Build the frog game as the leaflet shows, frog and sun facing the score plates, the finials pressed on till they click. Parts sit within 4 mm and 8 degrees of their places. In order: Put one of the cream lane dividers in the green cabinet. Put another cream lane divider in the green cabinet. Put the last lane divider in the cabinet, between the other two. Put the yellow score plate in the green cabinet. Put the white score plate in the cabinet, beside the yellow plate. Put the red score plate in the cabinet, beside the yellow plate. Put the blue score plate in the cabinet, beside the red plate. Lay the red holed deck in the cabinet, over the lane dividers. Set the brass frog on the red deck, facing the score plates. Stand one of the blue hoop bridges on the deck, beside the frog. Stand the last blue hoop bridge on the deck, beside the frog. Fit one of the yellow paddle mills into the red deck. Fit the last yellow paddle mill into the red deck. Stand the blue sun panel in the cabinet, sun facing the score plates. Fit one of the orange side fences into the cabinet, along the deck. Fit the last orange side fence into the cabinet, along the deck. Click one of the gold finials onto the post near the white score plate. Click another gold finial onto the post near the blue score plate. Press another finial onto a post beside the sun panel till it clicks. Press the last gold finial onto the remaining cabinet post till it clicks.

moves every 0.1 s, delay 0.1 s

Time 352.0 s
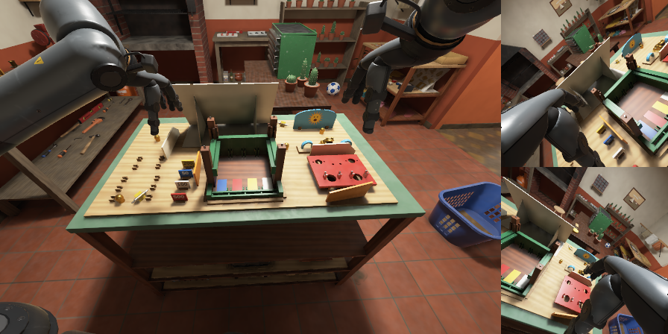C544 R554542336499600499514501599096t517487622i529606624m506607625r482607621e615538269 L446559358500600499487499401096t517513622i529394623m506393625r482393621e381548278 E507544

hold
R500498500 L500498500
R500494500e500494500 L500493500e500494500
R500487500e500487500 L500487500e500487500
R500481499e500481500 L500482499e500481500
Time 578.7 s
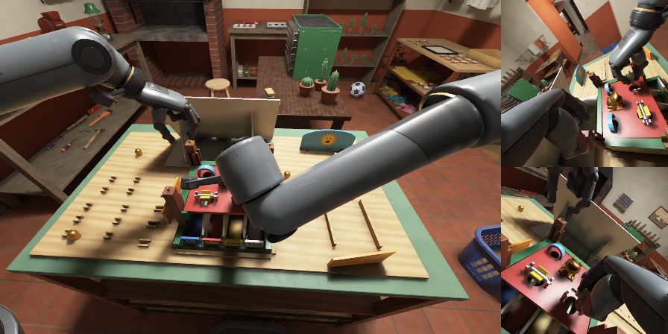C546 R494594321499600504502496600008t516532623i524557624m506557625r486543556e582518297 L455572348499600499410499456030t517476624i526430624m506430625r487460567e380530268 E503546

hold
hold
hold
hold
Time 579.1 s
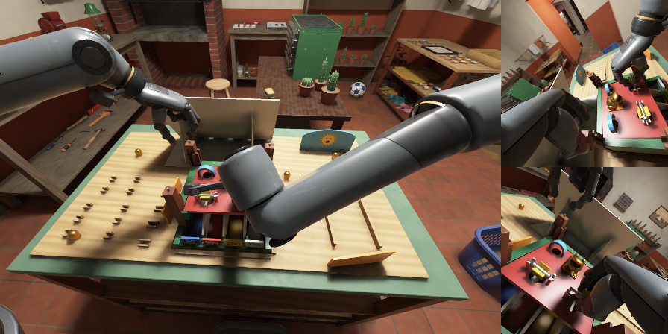C546 R494594322498600504502496600008t516532623i524557624m506557625r486543556e582518297 L455572348499600499410499456030t517476624i526430624m506430625r487460567e380530268 E503546

hold
R499500500501499502500
R498501500501498503500
R498502501502498503500
R498502501502498503500
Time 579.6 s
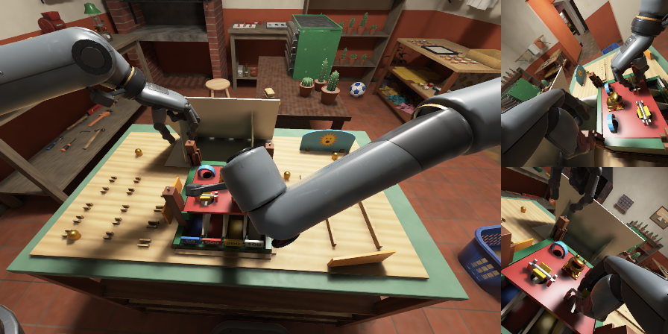C546 R494595322496600505500495600008t516532623i524557624m506557625r486543556e583519297 L455572348499600499410499456030t517476624i526430624m506430625r487460567e380530268 E503546

hold
R499501500500499501500
R500505500
R500509500
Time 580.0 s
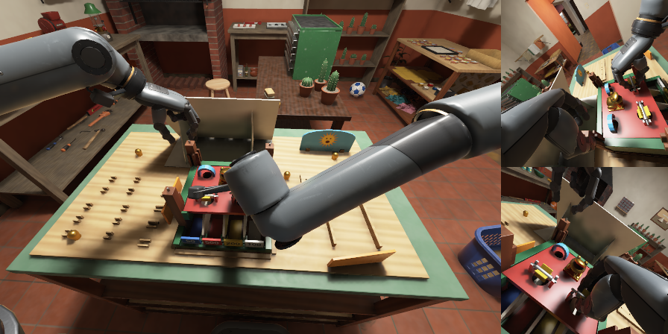C546 R493595322493600507498493600008t516532623i524557624m506557625r486543556e584521297 L455572348499600499410499456030t517476624i526430624m506430625r487460567e380530268 E503546

R500510500
R500508500
R500504500
hold
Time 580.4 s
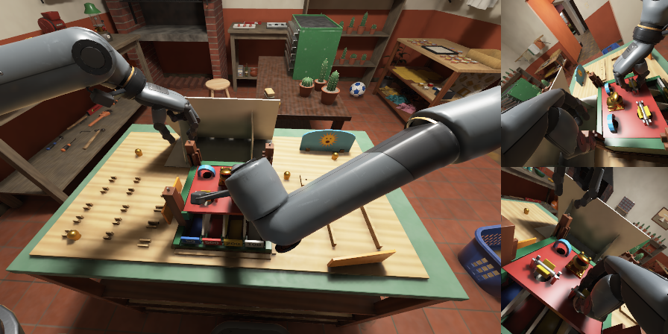C546 R493599322493600507498493600008t516532623i524557624m506557625r486543556e584523298 L455572348499600499410499456030t517476624i526430624m506430625r487460567e380530268 E503546

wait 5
Rt500504499i500497499m500497498
Rt499500500i500499500m500499500
Rt500499500i500501500m500501500
Rt500498500i500502500m500502500
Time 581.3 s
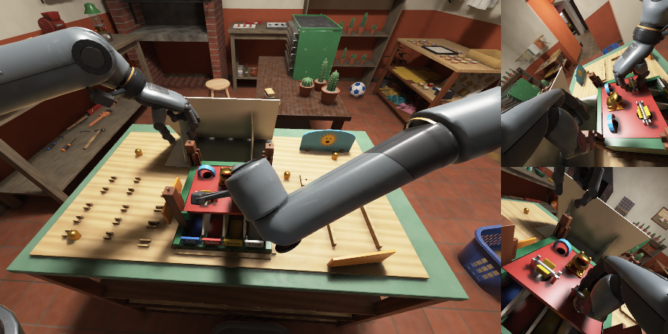C546 R493599322493600507498493600010t516531623i524558624m506557625r486543556e584523298 L455572348499600499410499456030t517476624i526430624m506430625r487460567e380530268 E503546

Rt500498500i500502500m500503500
Rt500497500i500503500m500503500
Rt500492500i501509500m500511500r500499504
Rt501494500r500499505
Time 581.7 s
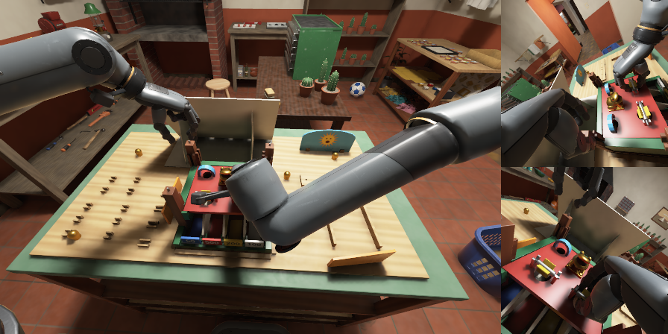C546 R493599322493600507498493600016t516529623i525561624m506561625r486543556e584523298 L455572348499600499410499456030t517476624i526430624m506430625r487460567e380530268 E503546

Rt501497500m500507499r500499505
Ri500503500r500499505
R500491500r500499505
R501475500r500499504e504484492
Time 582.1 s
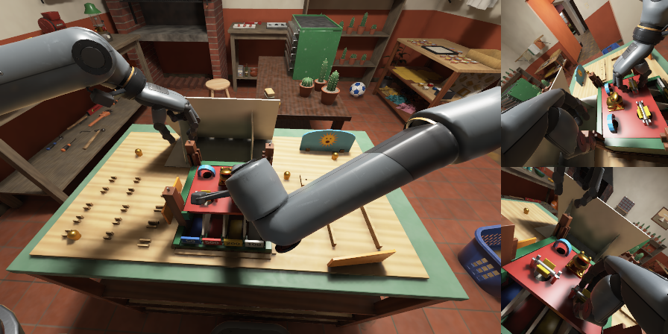C546 R493599322493600507498493600028t517524623i525568624m506569624r487541563e584523298 L455572348499600499410499456030t517476624i526430624m506430625r487460567e380530268 E503546

R510464505500501500500t500502500r500499503e515478483
R526463512t500507499i500498500m500498500r500499500
R538473519499501499500t500501500i500501500m500500501r500500501e541502473
R544487522t500505499i500498500m500497500r500500499e543524477
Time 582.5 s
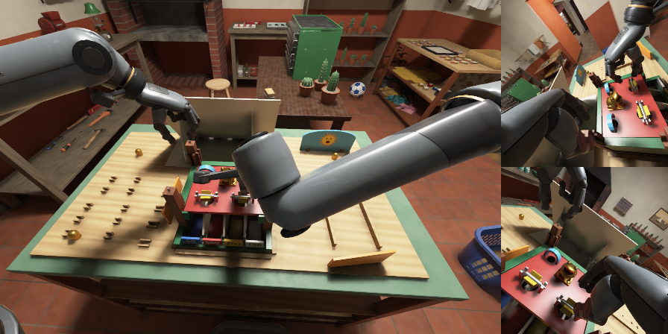C546 R501585326493600507499493600024t517528623i525568624m506568624r487540566e596517288 L455572348499600499410499456030t517476624i526430624m506430625r487460567e380530269 E503546

R545498523499501499500t500498500i500499500m500499500r500500501e538526477
R548501526499501498500t500503500m500498499r500500499
R551500530499501498500t500498501m500500501r500500501
R552499534499502499500t500502500i500499500m500498500r500501500
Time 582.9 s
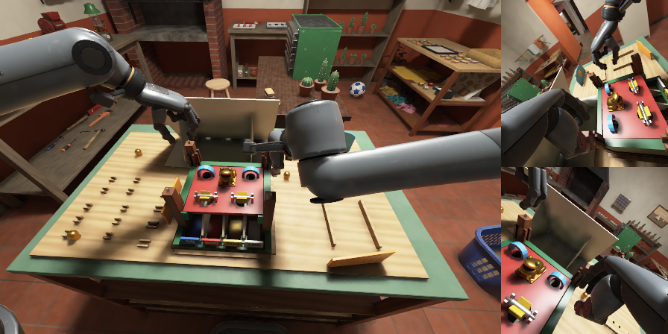C546 R521583336495600505501495600022t517529623i525567624m506567624r487540566e610525276 L455572348499600499410499456030t517476624i526430624m506430625r487460567e380530268 E503546

R550499537499502499500t500498500i500500501m500500501r500500501
R547500542t500498500
R544500545500501498500m500501500e503500495
R540500548499502498500e498500504
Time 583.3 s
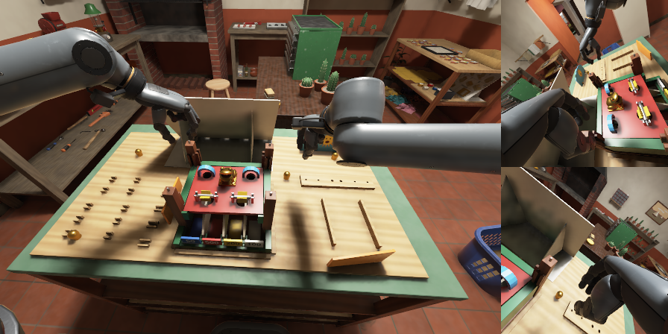C546 R543583353497600503502497600023t517527623i525567625m506567625r487540567e615526269 L455572348499600499410499456030t517476624i526430624m506430625r487460567e380530268 E503546

R537500550e494502511
R536500551500501499500e492504515
R535500552500501499500e489504519
R535500552500502499500
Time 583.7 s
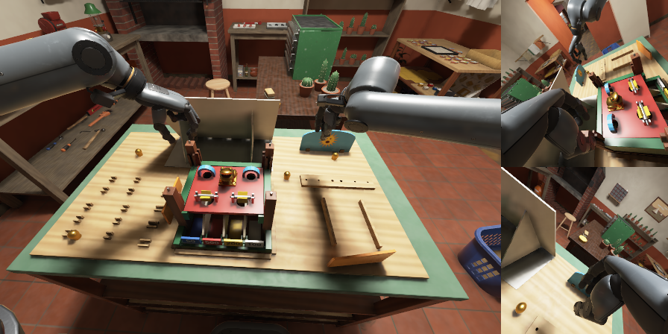C546 R558583372498600502504499600024t517527623i525567625m506567625r487540567e613527273 L455572348499600499410499456030t517476624i526430624m506430625r487460567e380530268 E503546

R535501551
R531509547500501499500
R527519541500501499500
R517529527
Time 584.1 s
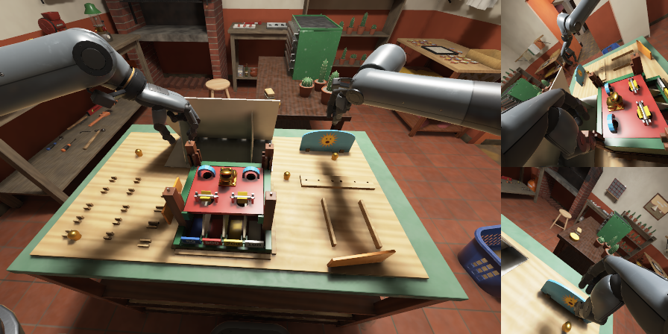C546 R575586395500600500506500600024t517527623i525567625m506567625r487540567e604533287 L455572348499600499410499456030t517476624i526430624m506430625r487460567e380530268 E503546

R507533512e493514510
R501524503e497507504
hold
hold
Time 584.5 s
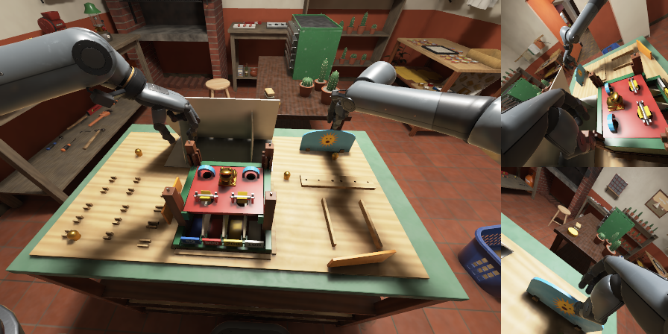C546 R578597401500600500506500600024t517527623i525567625m506567625r487540567e602536289 L455572348499600499410499456030t517476624i526430624m506430625r487460567e380530268 E503546

R499500499
hold
hold
hold
hold
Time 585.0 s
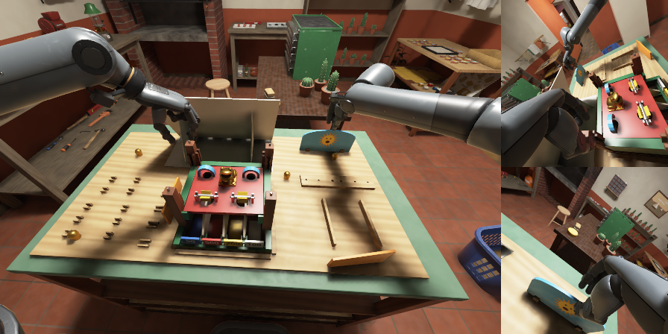C546 R578597400500600501506499600024t517527623i525567625m506567625r487540567e602536289 L455572348499600499410499456030t517476624i526430624m506430625r487460567e380530268 E503546

R501509499499500500500
R503518499
R502522500
R501518501
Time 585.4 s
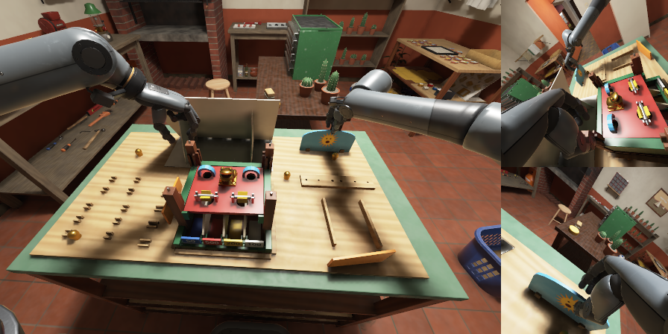C546 R579603400500600500506500600024t517527623i525567625m506567625r487540567e602539290 L455572348499600499410499456030t517476624i526430624m506430625r487460567e380530268 E503546

R500511500
R500503499
hold
R500500500t500502501i500495500m500497500
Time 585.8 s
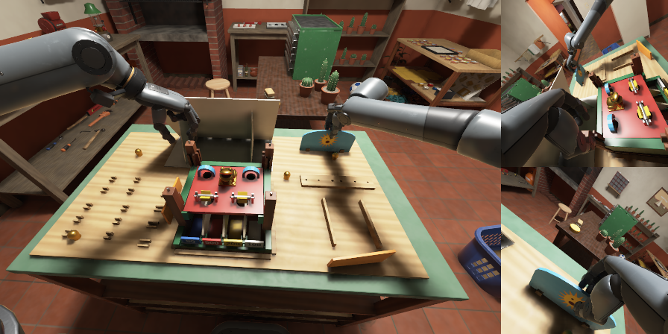C546 R579606400500600500506500600024t517527623i525567625m506567625r487540567e602540290 L455572348499600499410499456030t517476624i526430624m506430625r487460567e380530268 E503546

Rt500504501i499493500m500495500
Rt500505500i499493499m500495500
Rt500506500i499492500m500494500
Rt500506500i499493500m500494500
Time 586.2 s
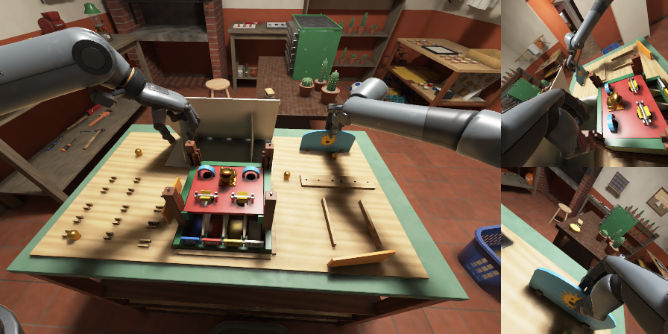C546 R579606400500600500506500600013t517531624i525559625m506561625r487540567e602540290 L455572348499600499410499456030t517476624i526430624m506430625r487460567e380530268 E503546

Rt500505500i499494500m500494500
Rt500506500i499494499m500494500
Rt500501499i500497499m500494499
Rt501508497i500494498m500497498r500500499
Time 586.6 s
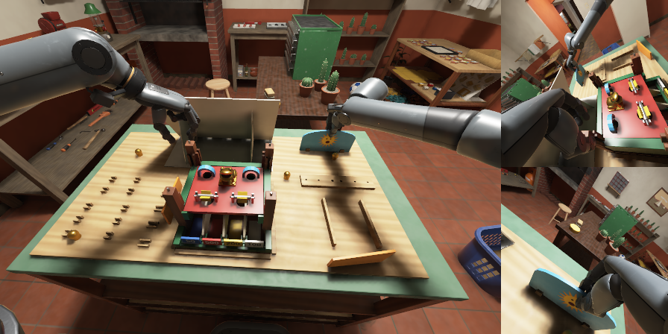C546 R579606400500600500506500600003t517535624i524554625m506555625r487540567e602540290 L455572348499600499410499456030t517476624i526430624m506430625r487460567e380530268 E503546

Rt503523491i499488495m500492495r500500497
Rt505536483i499482492m500487492
Rt505537481i498480490m500485491r500500497
R500498499i498479490m500484491r500500497
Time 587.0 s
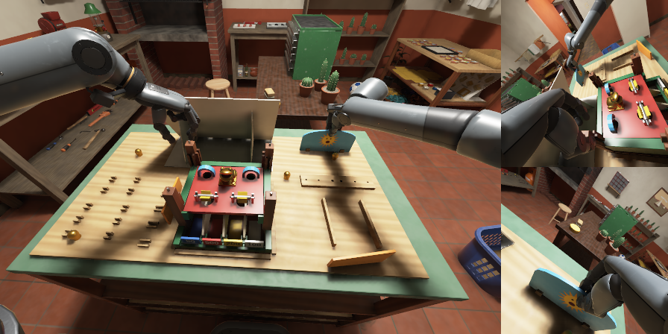C546 R579606400500600500506500600000t516538623i524554625m506554624r487540564e602540290 L455572348499600499410499456030t517476624i526430624m506430625r487460567e380530268 E503546

R500493499r500500497
R500487500r500500497
R500485500i498478489r500500497
R500485499
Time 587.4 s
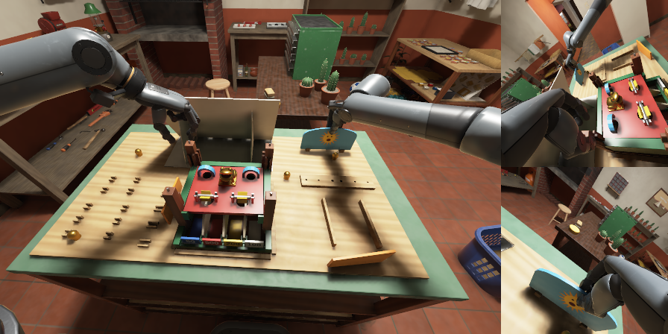C546 R579602400500600500506500600000t516538623i524554625m506554624r487540560e602539289 L455572348499600499410499456030t517476624i526430624m506430625r487460567e380530268 E503546

R500491499t506535481r500501497
R500496500
hold
Rr500501499
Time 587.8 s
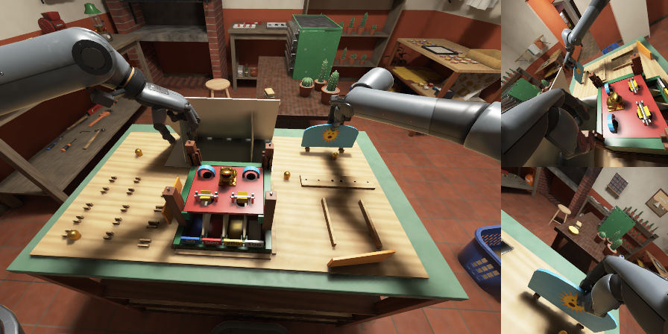C546 R579600400500600500506500600000t516538623i524554625m506554624r487541557e602538289 L455572348499600499410499456030t517476624i526430624m506430625r487460567e380530268 E503546

R500497500
R500483500
R500466500e499485498
R500450499e498478497
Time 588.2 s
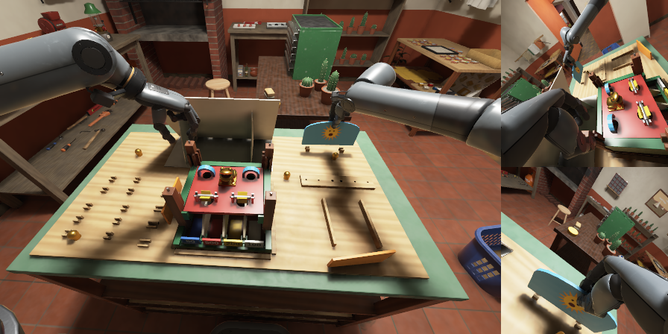C546 R579593400500600500506500600000t516538623i524554625m506554624r487542557e602535289 L455572348499600499410499456030t517476624i526430624m506430625r487460567e380530268 E503546

R500440499e496477498
R500436499e494478499
R500438500
R500447500
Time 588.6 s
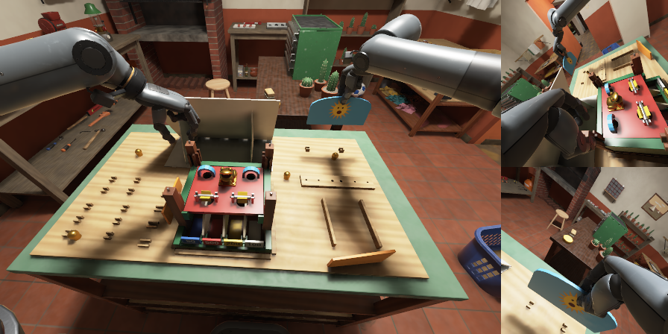C546 R579566400500600500507500600000t516538623i524554625m506554624r487542557e600525288 L455572348499600499410499456030t517476624i526430624m506430625r487460567e380530269 E503546

R499459500
R499477500
hold
hold
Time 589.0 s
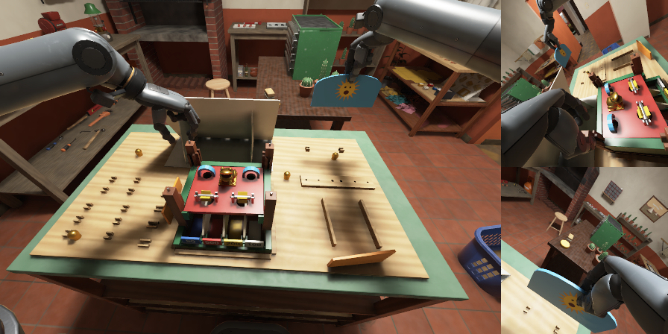C546 R578555400500600500506500600000t516538623i524554625m506554624r487542557e598522289 L455572348499600499410499456030t517476624i526430624m506430625r487460567e380530269 E503546

hold
hold
R500500499500500499500
hold
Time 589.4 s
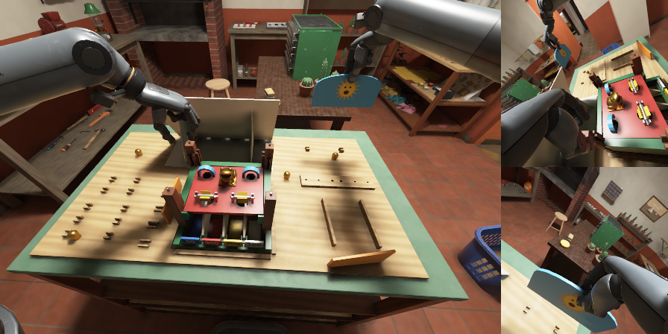C546 R579555400500600500506500600000t516538623i524554625m506554624r487542557e597522289 L455572348499600499410499456030t517476624i526430624m506430625r487460567e380530268 E503546

R501499499
Rt507535482r500501500
hold
R500500500
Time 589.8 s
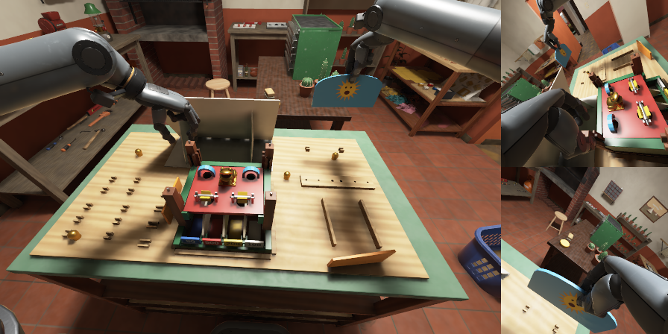C546 R579555400501600500506500600000t516538623i524554625m506554624r486543557e597522289 L455572348499600499410499456030t517476624i526430624m506430625r487460567e380530268 E503546

hold
R498499500
R495498501500499500500
R491495502500497500500e496506505
R488493503500497500500e495512508
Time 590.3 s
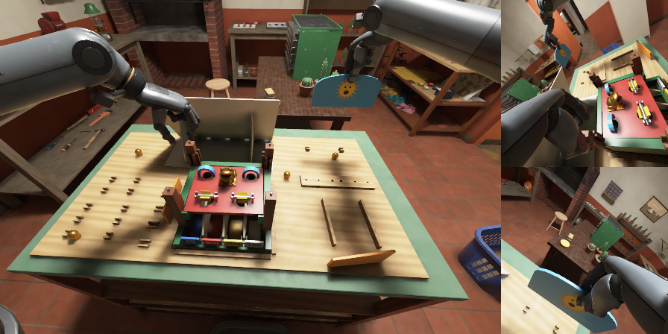C546 R578555400501600500506500600000t517538623i524554625m506554624r486543557e597522289 L455572348499600499410499456030t517476624i526430624m506430625r487460567e380530268 E503546

R487493503500497500500e494516511
R488492503500497500500e493518511
R491493502e492520511
R496494501e493521509
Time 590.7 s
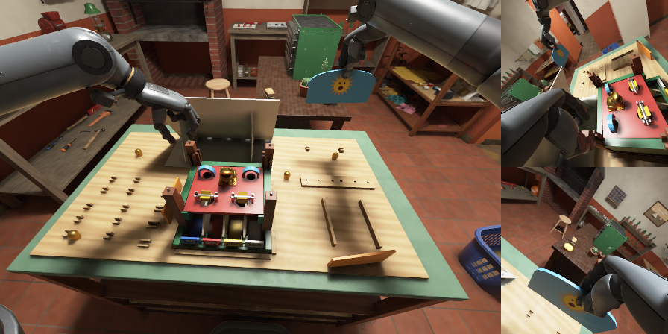C546 R572552402500600499501501600000t517538623i524554625m506554624r486543557e594531294 L455572348499600499410499456030t517476624i526430624m506430625r487460567e380530268 E503546

R502496500501501500500e495524508
R508498499501502500500e497524505
R513502497500503500500e497523505
R514503497500504500500e497520504
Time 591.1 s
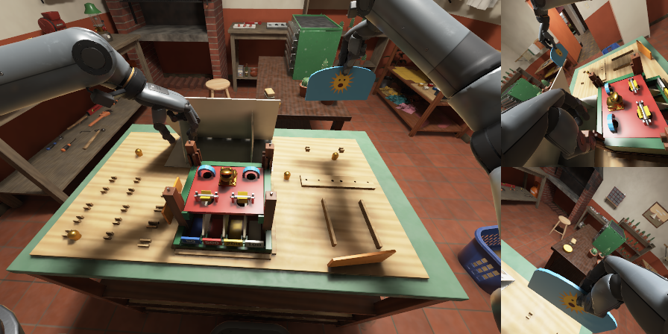C546 R573551402500600500502500600000t517538623i524554625m506554624r486543557e592538297 L455572348499600499410499456030t517476624i526430624m506430625r487460567e380530268 E503546

R513504497500503500500e499518501
R509503497500502500500e501512500
R504502498
hold
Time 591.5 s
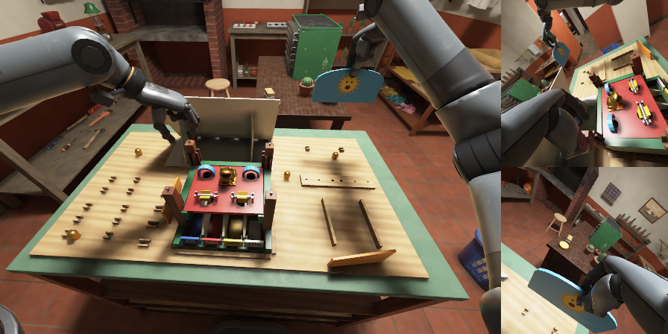C546 R578552401500600500506500600000t517538623i524554625m506554624r486543557e592546298 L455572348499600499410499456030t517476624i526430624m506430625r487460567e380530268 E503546

R500499500
hold
hold
Rt507535482i498477489
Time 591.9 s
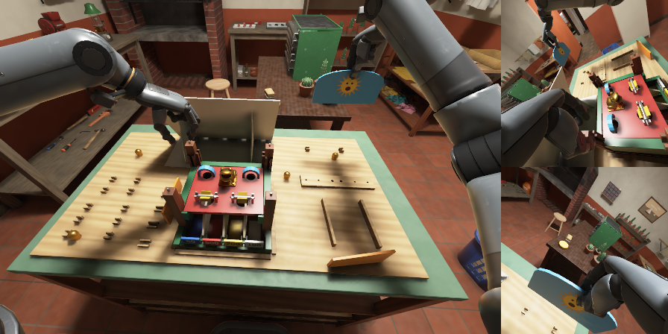C546 R579553401500600500507500600000t517538623i524554625m506554624r486543557e592546298 L455572348499600499410499456030t517476624i526430624m506430625r487460567e380530268 E503546

B499500500
B491500502
B477500506
B467500509
B469500508
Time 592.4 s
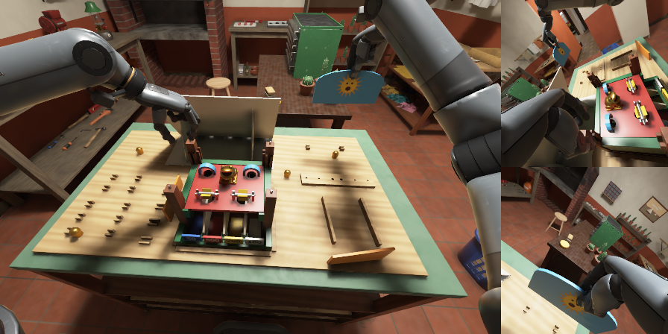C546 R579554400500600499507501600000t517538623i524554625m506554624r486543557e591546295 L455573347499600498410498456030t517476624i526430624m506430625r487460567e379530266 E503546

B482500505
hold
hold
hold
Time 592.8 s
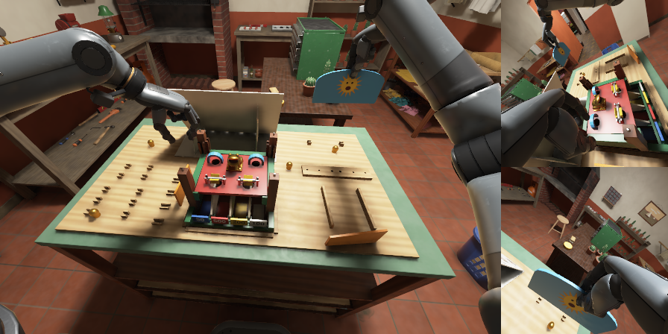C546 R579552401500600500507500600000t517538623i524554625m506554624r486543557e592546299 L455572348499600500410499456030t517476624i526430624m506430625r487460567e380531270 E503546

hold
hold
hold
hold
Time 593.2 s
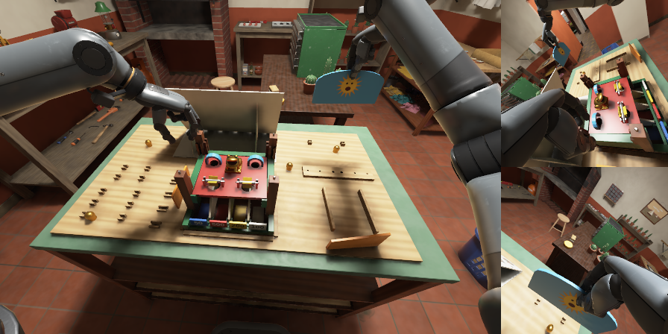C546 R579552401500600500507500600000t517538623i524554625m506554624r486543557e592546299 L455572348499600500410499456030t517476624i526430624m506430625r487460567e380531269 E503546

hold
hold
L493489499
Ri498476488 L483481499
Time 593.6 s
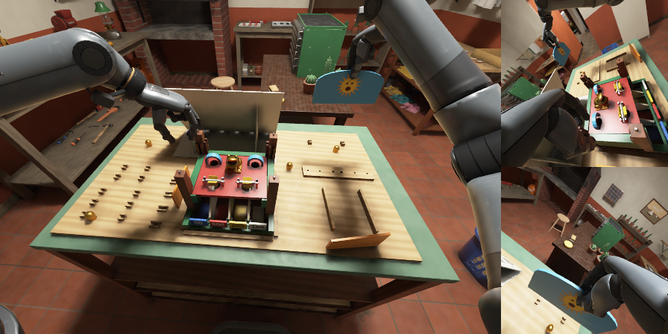C546 R579553400500600499507501600000t517538623i524554625m506554624r486543557e592546297 L455572348499600499410499456030t517476624i526430624m506430625r487460567e380530268 E503546

L466486502
L450495504500501500500
L443500505500502500500
L444502505
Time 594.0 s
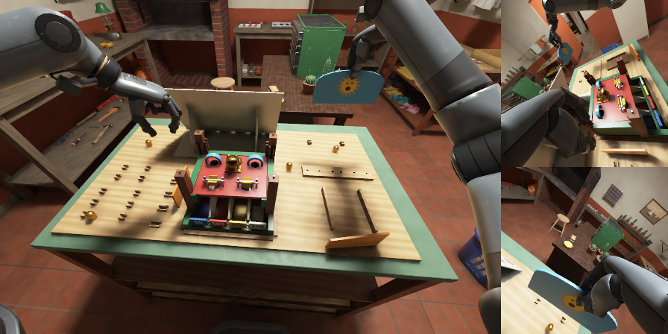C546 R579553401500600500507500600000t517538623i524554625m506554624r486543557e592546298 L438567349499600500410499456030t517476624i526430624m506430625r487460567e378528261 E503546

L458509503
L474516501
L488512501
L496504501500500501500
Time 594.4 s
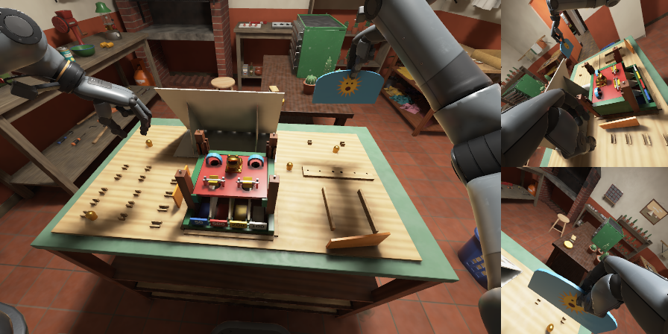C546 R579553401500600500507500600000t517538623i524554625m506554624r486543557e592546298 L422572351499600500410499457030t517477624i526430624m506430625r487460567e377528258 E503546

hold
hold
hold
hold
